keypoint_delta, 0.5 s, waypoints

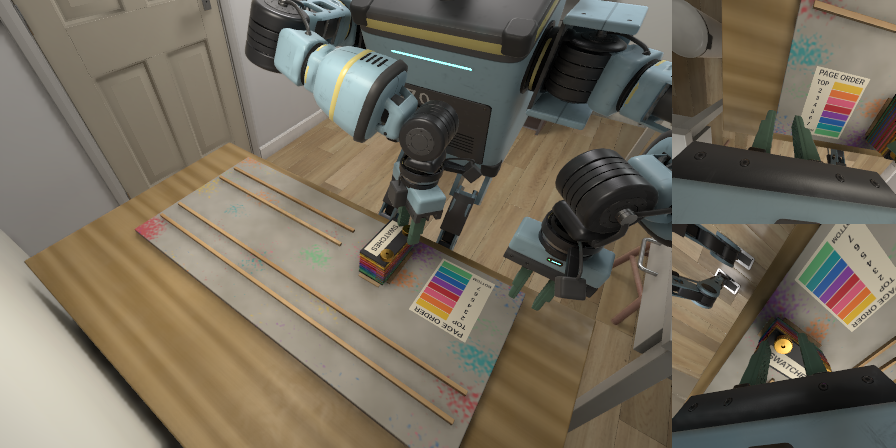R 130 478 449, -1 100 -1, 24 -1 -97, 39. L 286 458 288, -1 100 0, -79 -1 61, 24. Base. Camera 561, -1 72 70, 100 2 0

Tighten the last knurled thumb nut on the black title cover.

R496478505502500500501499500 L501500501498499498498499498 B500500500
